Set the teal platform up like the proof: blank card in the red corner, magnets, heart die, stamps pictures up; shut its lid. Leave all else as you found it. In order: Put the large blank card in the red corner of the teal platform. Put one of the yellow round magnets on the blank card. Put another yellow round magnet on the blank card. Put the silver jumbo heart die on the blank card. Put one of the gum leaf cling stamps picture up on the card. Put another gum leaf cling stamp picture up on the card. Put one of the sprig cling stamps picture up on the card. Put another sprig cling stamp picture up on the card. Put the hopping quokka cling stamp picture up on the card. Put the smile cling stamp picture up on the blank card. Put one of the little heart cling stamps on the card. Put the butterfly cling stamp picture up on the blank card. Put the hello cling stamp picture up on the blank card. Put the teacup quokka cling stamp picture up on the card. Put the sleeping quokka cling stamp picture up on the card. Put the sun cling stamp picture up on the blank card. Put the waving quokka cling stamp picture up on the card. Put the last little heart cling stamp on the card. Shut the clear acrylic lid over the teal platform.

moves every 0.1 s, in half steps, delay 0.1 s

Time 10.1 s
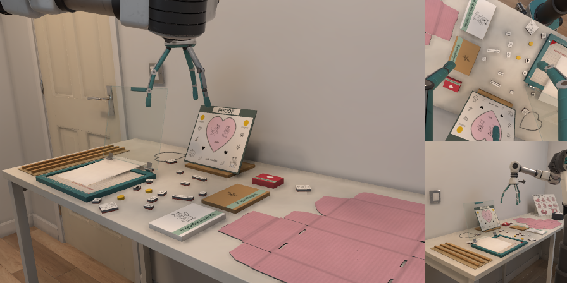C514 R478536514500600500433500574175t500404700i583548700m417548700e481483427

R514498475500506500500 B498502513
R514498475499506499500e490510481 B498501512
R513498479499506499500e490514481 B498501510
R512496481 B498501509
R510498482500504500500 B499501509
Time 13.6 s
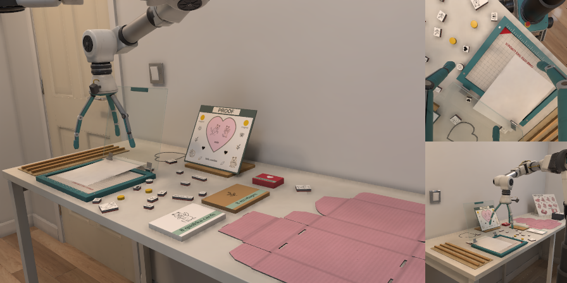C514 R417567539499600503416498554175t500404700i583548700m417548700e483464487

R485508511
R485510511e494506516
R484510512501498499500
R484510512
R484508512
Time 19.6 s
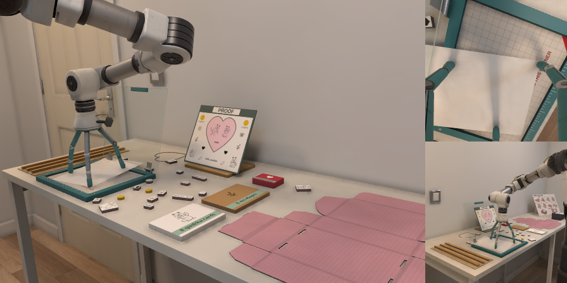C514 R401594545501600503420503440175t500404700i584548700m416548700e473495500

R499494501499502501500
R502484504497504503500
R508478515496510504500
R516480527492520509500t500499500
R517492532490524508500
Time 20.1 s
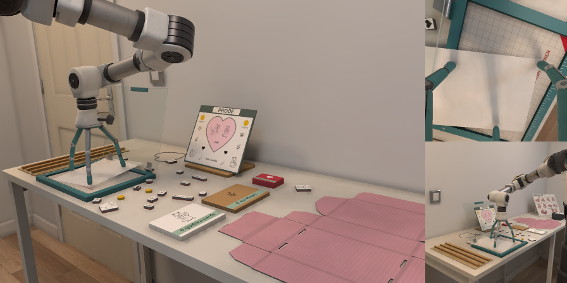C514 R402592547499600501417500444175t500405700i584548700m416548700e474494499

R514508526492520506500
R506514514
Re501496501
R496506502
R489504506
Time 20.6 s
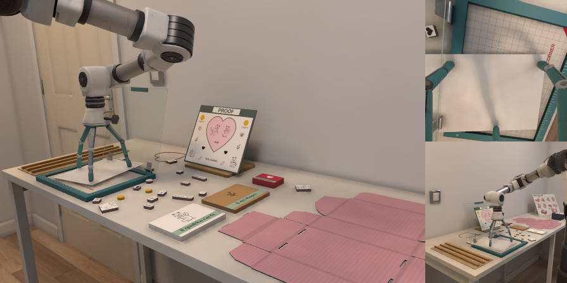C514 R404593550497600498413496451175t500402699i584548700m416548700e473494500

R479502514
R471502520t500502501
R466502526t500503501
R465500527t500504502
R466500526t500505502
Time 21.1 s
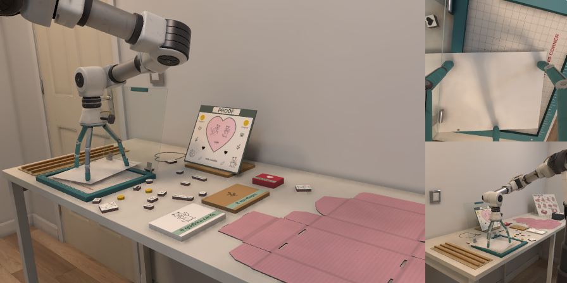C514 R399593555497600498413497452175t500401699i584548700m416548700e470497505

R469500523t500505502
R475502515t500505502
R484502509
R490502502t500505502
hold
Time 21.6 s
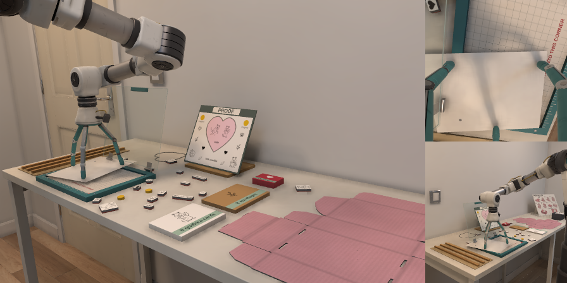C514 R395593559497600498412497452175t500403699i584548700m416548700e466499508

Rt500505501
hold
R494502495t500505501
R488502492
R481502485
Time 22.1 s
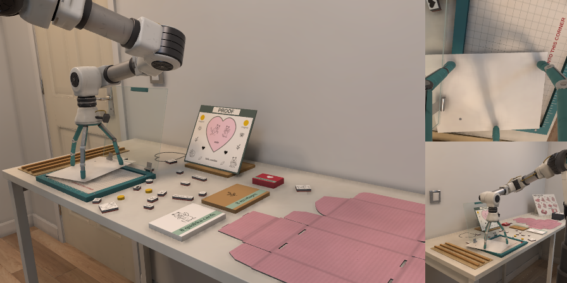C514 R395593559497600498413497451175t500404699i584548700m416548700e466499509

R475502477
R470502470
R467504465500500500500
R468504461501498499500t500504502
R472504459503494497500
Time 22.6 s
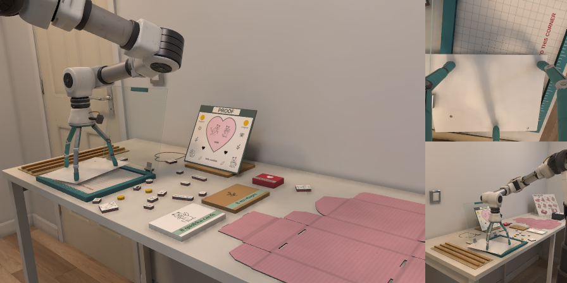C514 R391593555498600499413498451175t500404699i584548700m416548700e465501509

R484504461501488499500t500504502
R497504468501478499500
R513504474500468500500i499500500
R522502479500460500500t500502501
R526502483499456501500
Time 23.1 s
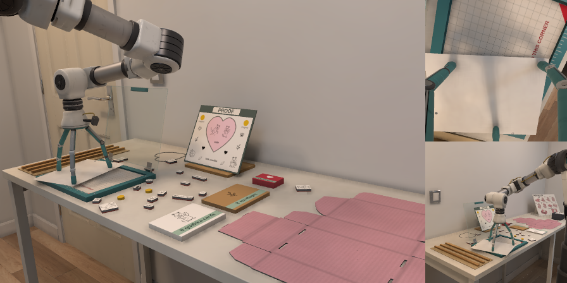C514 R390594548500600500421500438175t500406700i583549699m416548699e466500508

R526502486499456501500m501500500
R525504487499456501500t500499500
R525504487499456501500
R526502486499456501500
R526502486499456501500t500500499
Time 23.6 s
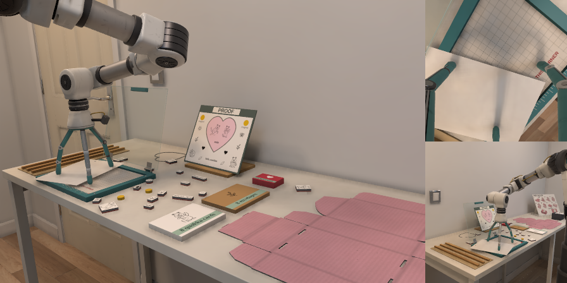C514 R395594547500600501441500419175t500405700i583548700m416548699e469497505

R525502487497456500500
R523502489497456500500m501500501
R523502489499458499500t500499500m502500501
R518502492500462500500
R514502494500470500500
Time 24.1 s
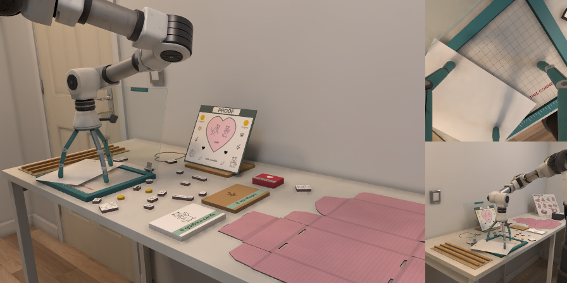C514 R400594545500600500467500406175t500404699i583548700m415549699e472494502

R507500495497480500500m503499501
hold
R498500496499494499500m504499501
hold
R498502496
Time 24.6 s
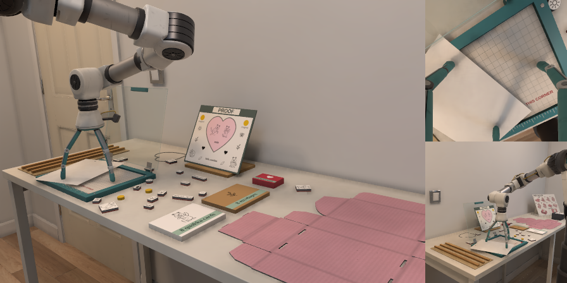C514 R401594544499600500478500403175t500403699i583548700m417548700e474492500

hold
R498496496t500502501
R498484496499500499500m502500501
R491480498499512499500
R480480501497530497500m499500500e492500515
R465488503498552496500t500499499
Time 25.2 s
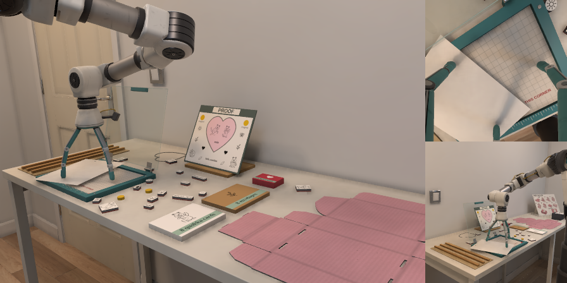C514 R401592544500600500472499404175t500405700i583548700m419548700e473492501

R455492505500568494500m498500499
R449496506498578493500
R449496506498582493500
R449496506500578494500
R455496505501570493500
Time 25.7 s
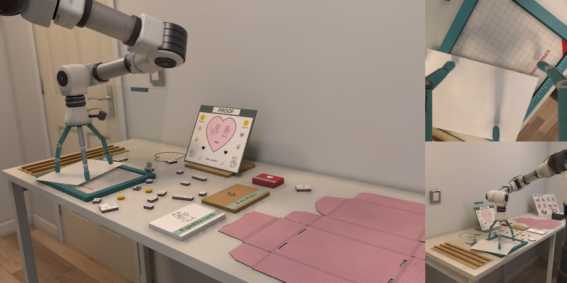C514 R393591546503600498432500427175t500404699i583548700m417548699e468497507

R465498503503554494500
R476506503501538496500
R491512498501522499500
R503516494
R518512492
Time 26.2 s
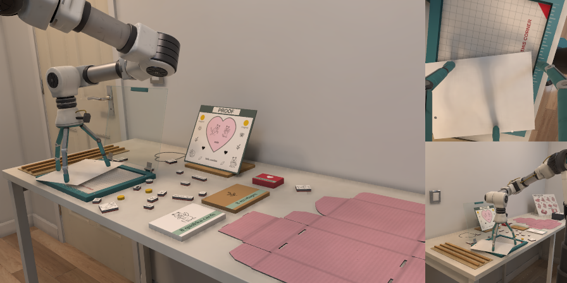C514 R387592546505600497412503453175t500404699i583548700m416549699e463503511

R529508489
R535506485503500497500
R536506481505500497500m504497502
R533504478508496497500m506495503
R533504478508490497500m507495504
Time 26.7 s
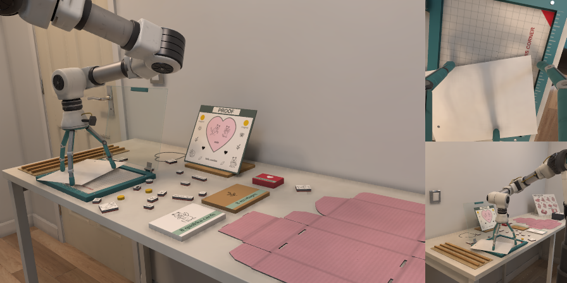C514 R393594544504600501412504453175t500404699i583548700m412551697e468500505

R533504484505480497500m508495504
R533504490503472497500m508495504
R534502495500464497500m509495504
R532502497498462496500
R532502497498460496500m510497503
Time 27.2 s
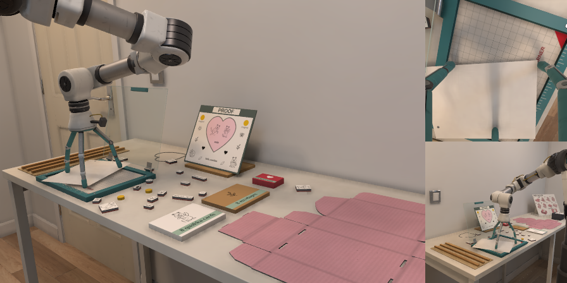C514 R399594543503600505420506440175t500404699i583549699m413547699e472496501

R530502497498460496500i500499500m511498503
R525502499498460496500m511499503
R520502499498458496500m511500503
R514504502498462496500
R507504504498466496500i498498501m510501503e502490504
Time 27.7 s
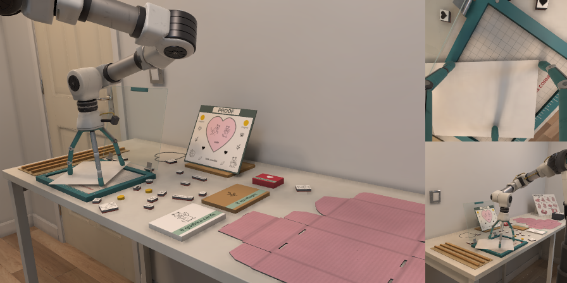C514 R404594544502600506439506421175t500404699i585550699m416546700e475491497

R503504503498474496500i498497501
R501504501m510502503
Ri497497502
R501504496500494494500i497497502m510503502
Ri496496502
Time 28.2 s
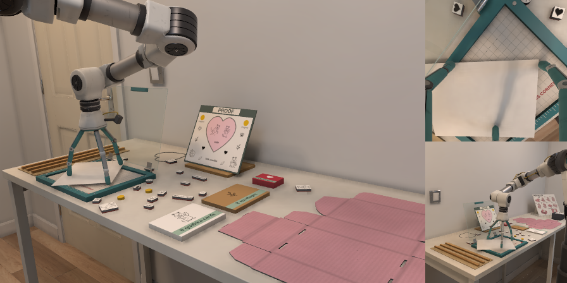C514 R405594545500600506449505414175t500404699i585549699m417548700e476490498

hold
hold
R499504501500490494500m507500502
R499504507500480494500
R496504513500470494500
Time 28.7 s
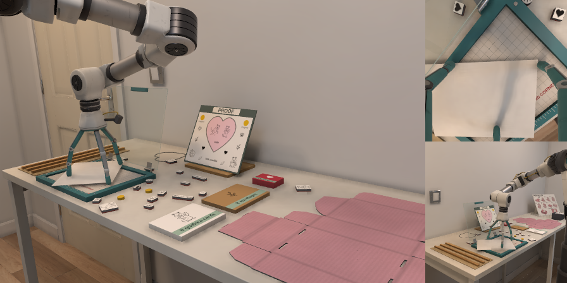C514 R405594545500600506452505412175t500404699i584548700m418549699e475490498

R494504516500464494500i497497501
R490504518501460496500
R487504518501458496500
R485504516501456496500m507500502
R484502515501456496500
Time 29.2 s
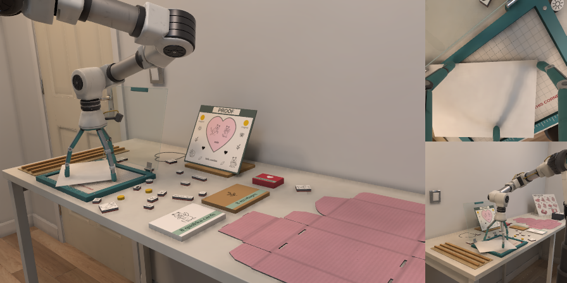C514 R403594549499600506476505403175t500404699i583548700m417549699e474491500

R479502514501456496500m507499503
R478502512501458496500i498498501
R474504511501458496500
R474504511501458496500m507500502
R472504510501456496500
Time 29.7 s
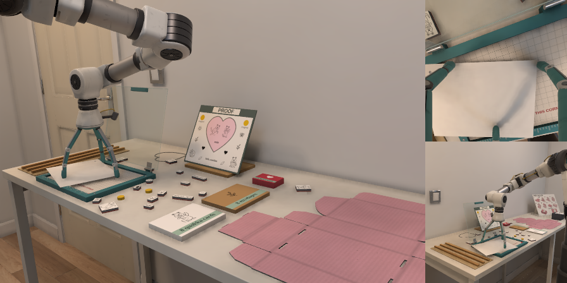C514 R398594552497600505504505400175t500404699i583548700m417548700e471493504

R472504507503458494500
R473504506504462496500i499498501
R476504503504468496500
R486504501503478497500m507502501
R493504499
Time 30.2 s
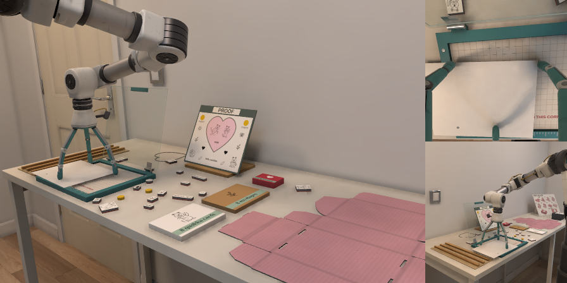C514 R393594554496600504526505404175t500404699i584549699m417547700e469495508

hold
Ri497497501m505501502
R500502497504496496500
hold
hold
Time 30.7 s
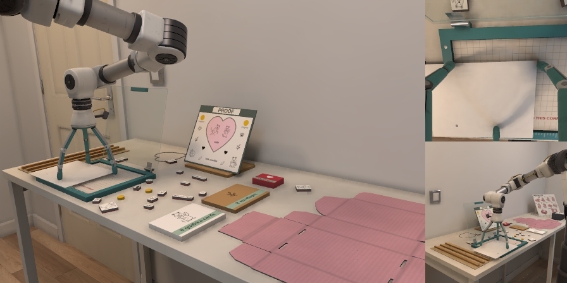C514 R393594554496600504528505404175t500404699i583548700m416549700e468495508

Ri499498501
R497498497
R497486497i499499501
R485482502501494496500
R461486513498492493500
R446496518495492493500i501501499m497499499e456518552
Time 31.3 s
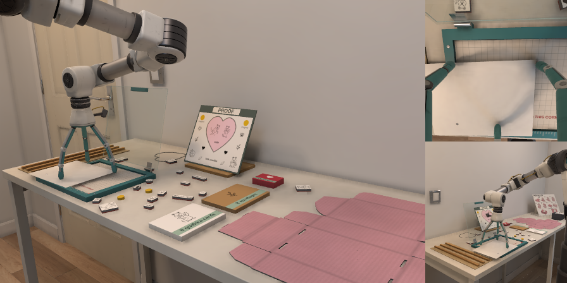C514 R391592555498600504530504405175t500404699i582547701m422549701e467496510

R446506521495492493500m495499498e452522551
R463510515
R488514505
R511512499500500500500i501501500m499500500
R532510497502502504500
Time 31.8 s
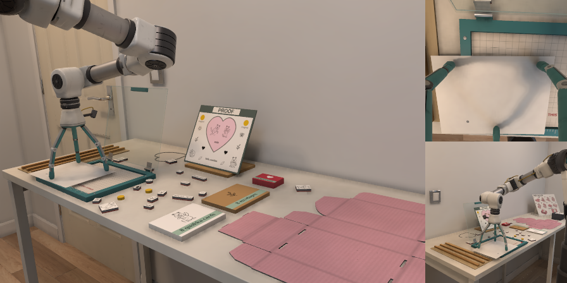C514 R385594558500600501534501406175t500404699i583548700m416549699e460499517

R546510493
R558508490504502501500
R559508483m506498502
R558508477504502498500t500500501i498499501m508498503
R555510469i497498501m509497504
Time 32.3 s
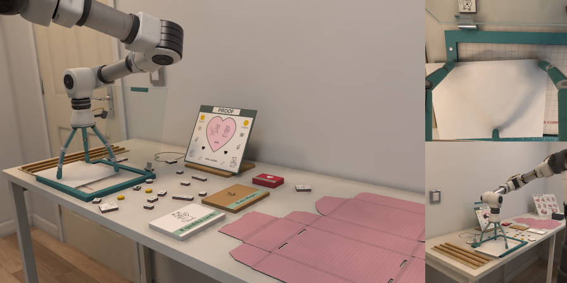C514 R395594556499600502532502405175t500403699i585549699m411550697e467495510

R552510463501502496500m510497504
R547512459t500501500m512496505
R540512461500500494500m514497505
R536512466i499501500m514497505
R531510469t500503501m516498505
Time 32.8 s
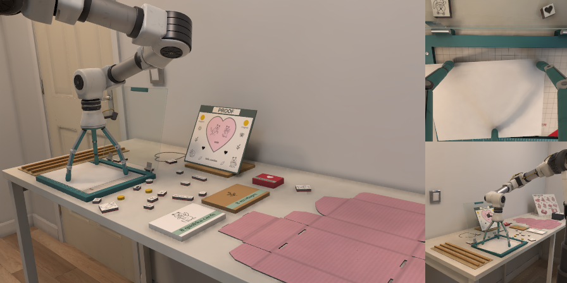C514 R403595550498600501531501405175t500401699i583547700m411548698e473491503

R528510472t500504501m517498505
R524510476m517498505
R523510478t500504501m517496505
R520510481
R520510481t500501500i501500500m515495505
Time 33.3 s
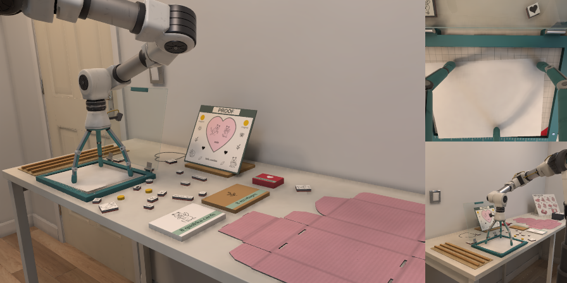C514 R407595546498600499531500405175t500405700i582548700m417550699e476488499

R519510482t500499500m514495505
R516510482t500499500
hold
R505510488m512495505
R495508488m501498501
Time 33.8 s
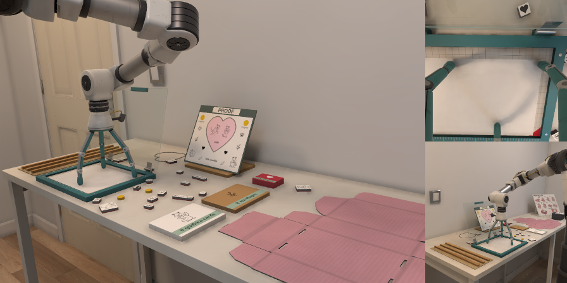C514 R410595544499600499531500405175t500404699i584548699m424547702e477487497

R489508485m499499500
R485508481505500494500i499500500m498500500
R485506484i498500501m498500500
hold
Rm498499500
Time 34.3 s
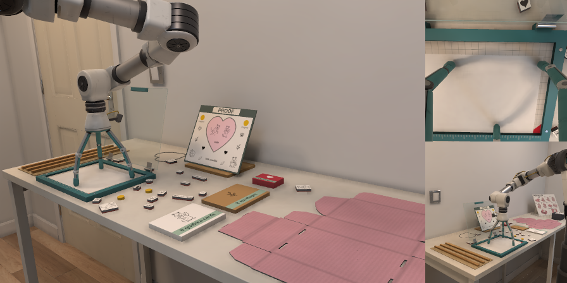C514 R408595542500600500531500405175t500404699i584549699m419548701e476488497

hold
R498506493i498499500m499499500
hold
Rt500499500i497499500
hold
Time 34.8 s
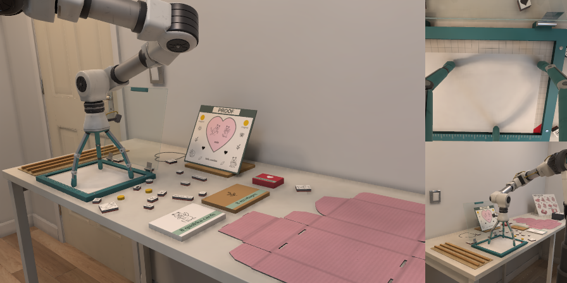C514 R408595541500600500531500405175t500403699i583548699m416548699e476488497

R498504496i498500501
R496498499t500501500
R490492505
R477490517503502497500t500501501i499500501
R466492529
R459496536i501500500m501499500
R462502536501502499500t500500499m500500499
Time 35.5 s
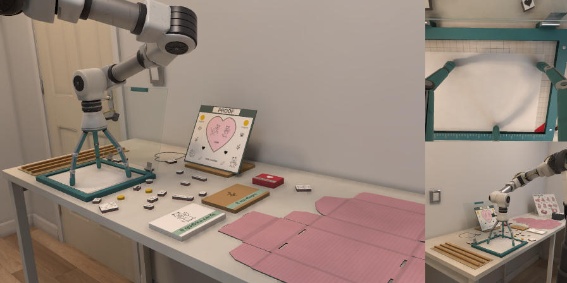C514 R404594544501600501531501405175t500404700i582548700m417548700e474491501

R473508524t500500499i501500499
R484512512500502500500m499501500
R493510505
R499510499
R504508493m501497501
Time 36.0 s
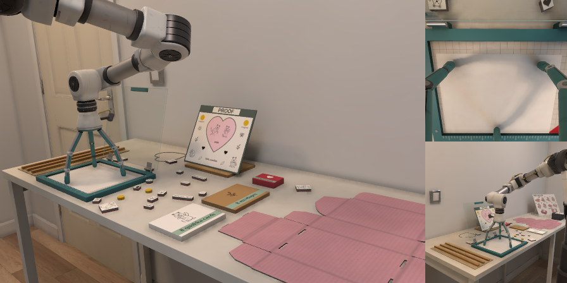C514 R400595549500600500530500405175t500404699i584549699m415551699e471493505

R511506488m502496502
R515506484m502496502
R519506482t500500501i500500501m503496502
R519506479m505498502
R522506479i499500501m507499502
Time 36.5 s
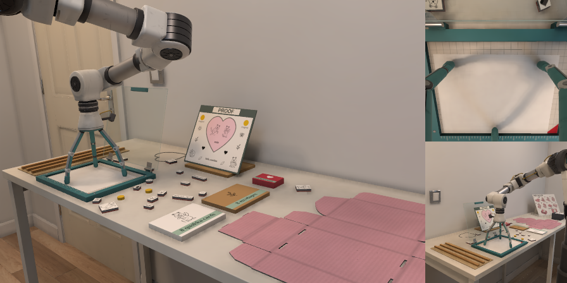C514 R402595547500600500530500404175t500402699i585548699m412547699e473492502

R522506479t500502501
R519508482m507499502
R513508485t500502500i497500501m508499502
Rt500503500
R502506491m508499503
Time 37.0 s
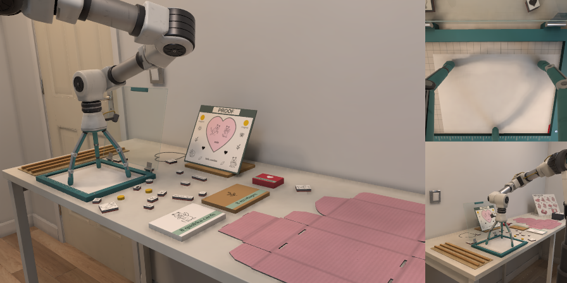C514 R405595544500600500530500404175t500403699i585548699m414549698e475490500

R497506492m508497503
R494506489t500502501i496499501
R492508488m508497503
hold
R497508492
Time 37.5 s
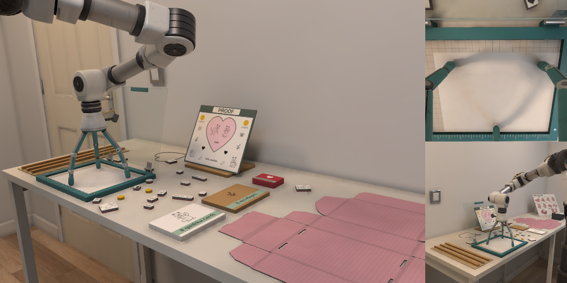C514 R404595544500600500529500404175t500404700i584548699m419548700e475490500

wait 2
R498492493i496499501
R500472492504498496500m504499502
R505436491503488494500m503499502
R514406491501474496500i501500500m499500500
R526404480495442493500t500499499i502501499m496501498
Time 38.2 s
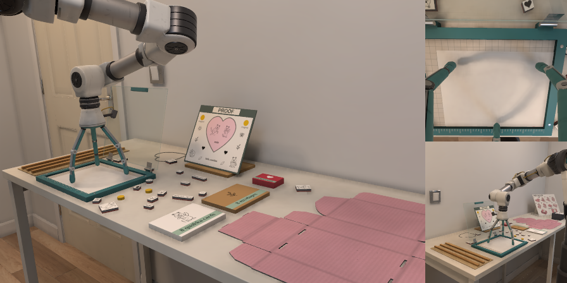C514 R405588543502600501535500406173t500405700i581547700m422546702e476487499

R538422467492412490500m495501498
R544442457488390489500t500499500i502500500
R547454454484380491500i501500500m498501499
R550456456480378493500
R553456462477378493500
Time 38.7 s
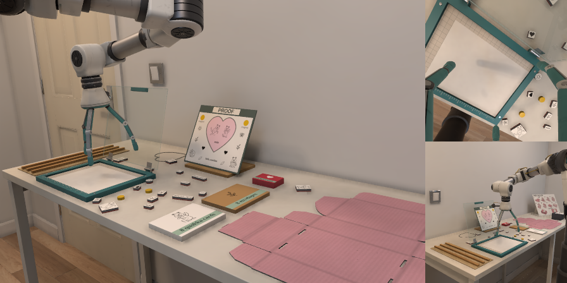C514 R415575535509600496588491453175t500404700i583548700m417548699e481478492

R561454471473378494500
R565452478469380496500
R574454486467380500500
R582456493468380503500
R591462501468380506500
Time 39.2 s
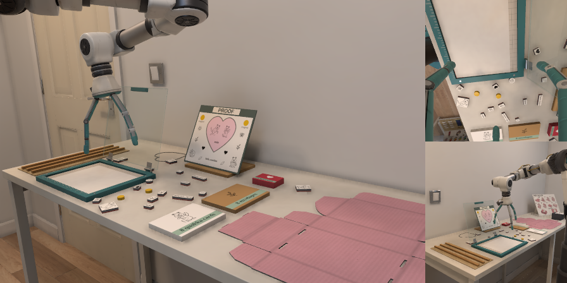C514 R430566530517598487592489537175t500404700i583548700m417548699e483471485

R598466508469380510500
R597472512471388511500
R591476515475398513500
R571482510482420511500
R550486507488442508500
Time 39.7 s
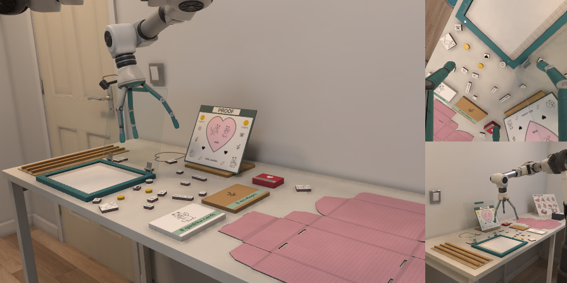C514 R449560532521596483541507591175t500404700i583548700m417548699e486464477

R527490503493468505500
R511494502496484502500
hold
hold
hold
